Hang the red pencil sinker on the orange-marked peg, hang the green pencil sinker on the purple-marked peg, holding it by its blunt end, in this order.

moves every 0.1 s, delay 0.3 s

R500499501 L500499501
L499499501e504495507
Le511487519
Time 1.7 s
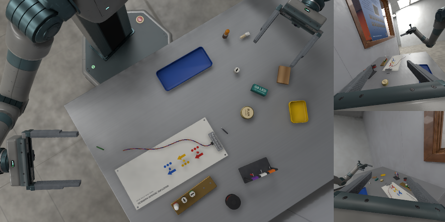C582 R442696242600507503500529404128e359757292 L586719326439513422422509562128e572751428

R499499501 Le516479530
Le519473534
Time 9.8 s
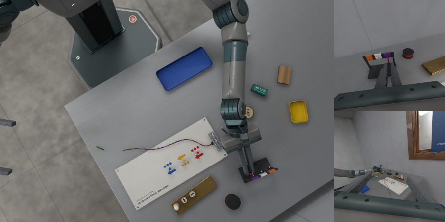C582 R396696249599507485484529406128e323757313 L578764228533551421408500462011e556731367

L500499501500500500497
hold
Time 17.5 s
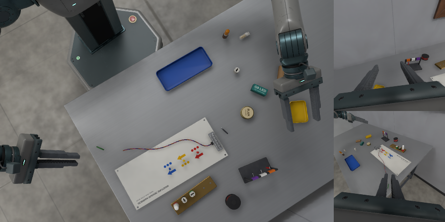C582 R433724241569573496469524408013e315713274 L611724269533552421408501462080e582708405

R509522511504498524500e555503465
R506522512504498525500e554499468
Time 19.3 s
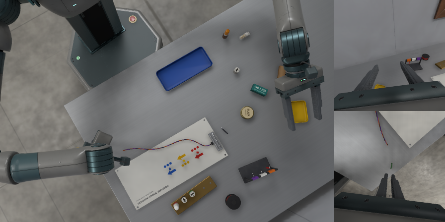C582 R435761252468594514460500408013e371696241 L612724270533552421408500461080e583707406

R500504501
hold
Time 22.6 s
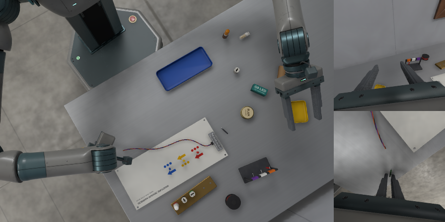C582 R435772251469594513461500408013e372698242 L611724270533552421408500461080e583707406

hold
R500499500500500500496
hold
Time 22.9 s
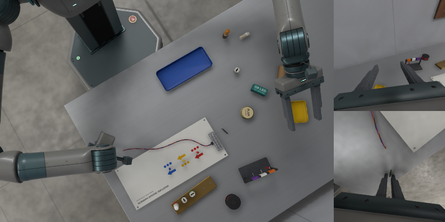C582 R435772251469594513461500408013e371698242 L611724270533552421408500461080e583707406

R500499500500500500497
hold
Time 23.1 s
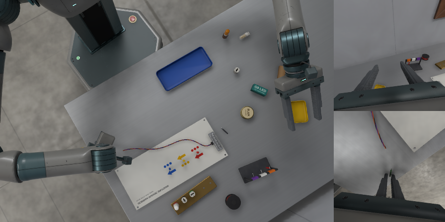C582 R435772252469594513461500408012e371698242 L611724270533552421408500461080e583707406

hold
hold
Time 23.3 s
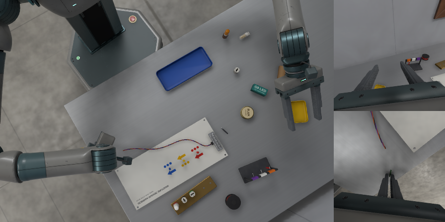C582 R435772251469594513461500408004e371698242 L611724270533552421408500461080e583707406

R499499501500500500497
hold
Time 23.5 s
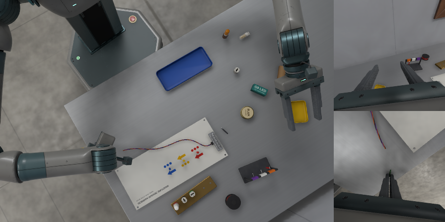C582 R435772251469594513461500408004e372698242 L611724270533552421408500461080e583707406

hold
R500489501500500500505
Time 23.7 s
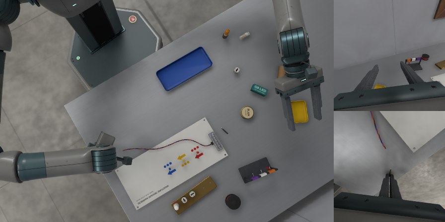C582 R435772251469594513461500408004e372698242 L611724270533552421408500461080e583707406

R500478501e502485497
R501463500e502473495
R505453500498500499500e505460493
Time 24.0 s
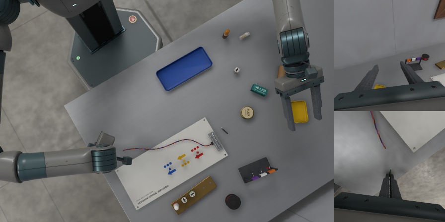C582 R435772251469594513461500408003e372698242 L611724270533552421408500461080e583707406

R519451499496501496500e513458493
R535454497492503493500e522464494
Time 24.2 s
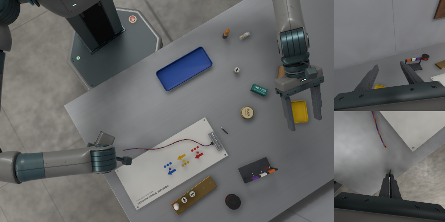C582 R435770251469594513461500408004e371697242 L611724270533552421408500461080e583707406

R552462495489504490500
R563470493486505488500
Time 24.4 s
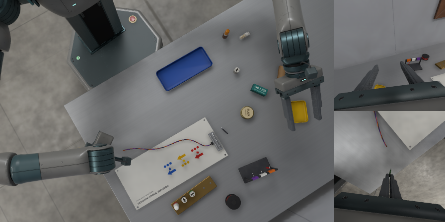C582 R436761251470594512461499408004e372691241 L611724270533552421408500461080e583707406

R570476492485505486500
R573480492485506485500
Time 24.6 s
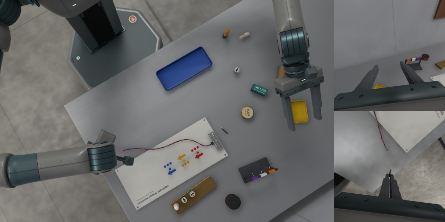C582 R442753251473596508460497409004e374684239 L611724270533552421408500461080e583707406

R575483492485506484500
R575486493485505483500
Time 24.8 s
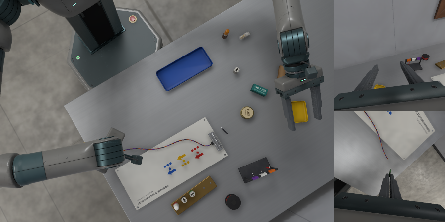C582 R453749249480598501457492410004e380681239 L611724270533552421408500461080e583707406

R576488493485505482500
R577489493485505482500
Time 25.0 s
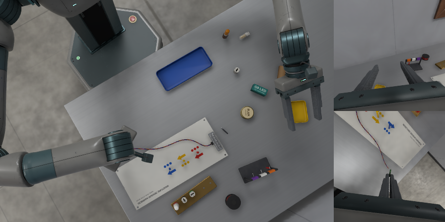C582 R465746248488599494453489412004e387679239 L612724270533552421408500461080e583707406

R577491494485505481500e546502508
R577493494485505481500e544504509
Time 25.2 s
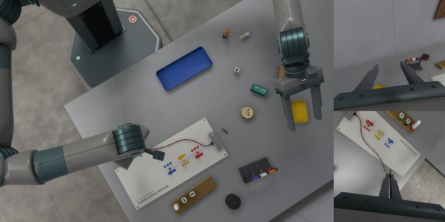C582 R477744246496599486449486415004e394679239 L612724270533552421408500461080e583707406

R577496495486505481500e545505511
R577497496486505480500e545510513
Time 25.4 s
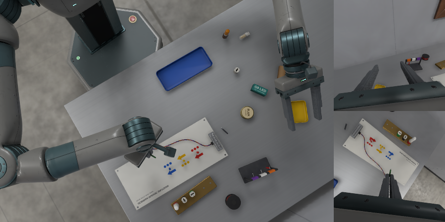C582 R489742245505597478446484418004e401679240 L612724270533552421408500461080e583707406

R577499497486505480500
R576501498487504479500
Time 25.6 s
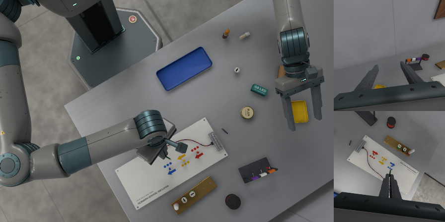C582 R499741244511595472442483420004e409679241 L612724270533552421408500461080e583707406

R575503500487504479500
R575506501487504478500
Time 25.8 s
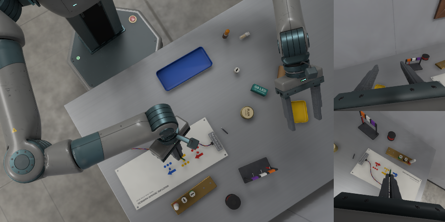C582 R515741243522590463437484424004e416680243 L612724270533552421408500461080e583707406

R574508503487504478500
R573511504487503478500
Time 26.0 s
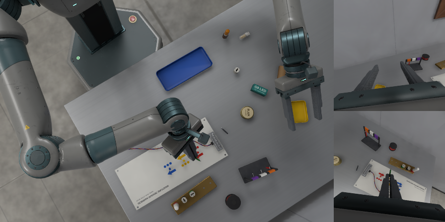C582 R524741243528586457434485426004e424682246 L612724270533552421408500461080e583707406

R571515506488503478500e542536532
R567521505489502478500e541535534
